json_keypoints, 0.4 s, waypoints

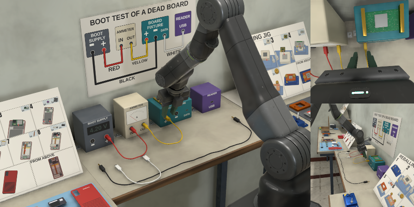R 649 -59 85, 35 -5 -94, -12 -99 0, 28. Camera -571 928 968, 70 -53 -47, -61 -79 -3
{"arm": {"points": [607.3, -53.5, 197.0, 652.4, -35.3, 84.8, 646.5, -82.6, 84.8]}}

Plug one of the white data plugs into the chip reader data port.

{"arm": {"points": [554.3, 38.4, 217.5, 597.9, 57.7, 104.9, 592.5, 10.3, 104.7]}}
